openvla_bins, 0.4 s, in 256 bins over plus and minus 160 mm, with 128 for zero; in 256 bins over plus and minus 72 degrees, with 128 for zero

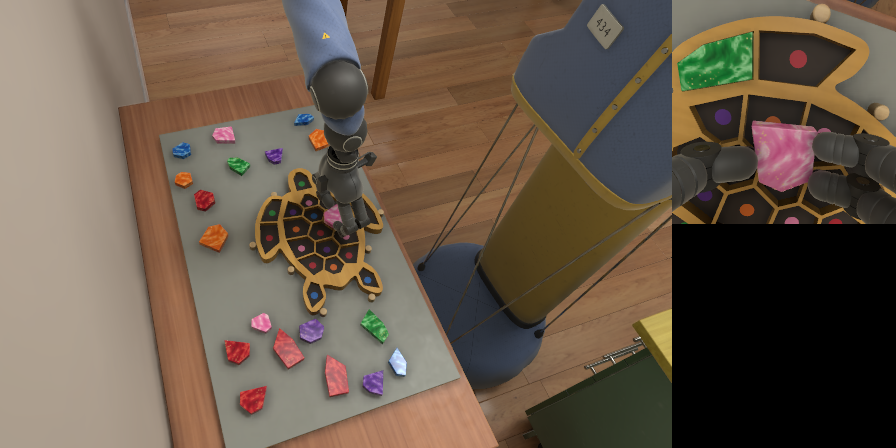R 0 -20 1073, -6 55 83, 54 72 -44, 37, tips 0 -30 159, 15 29 160, -15 29 160. Camera 1813, 8 -53 -84

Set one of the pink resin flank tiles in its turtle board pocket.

144 150 124 126 142 150 37 128 128 128 128 128 128 128 128 128
